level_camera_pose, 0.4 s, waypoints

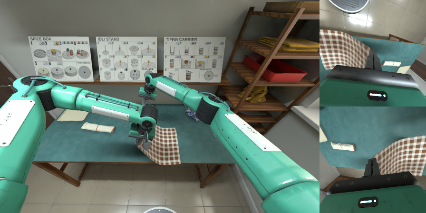R -111 526 604, -34 94 0, 94 34 0, 2. L -112 526 306, -33 94 1, -94 -33 -1, 2. Base. Head 0 42. Camera 1592, 0 67 74, 100 0 0
R472631401466594500594534500002 L472631327467594501406467499002 B500500500 E500500

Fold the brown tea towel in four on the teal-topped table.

R472642401466594500594534500000 L472642327467594501406467499000
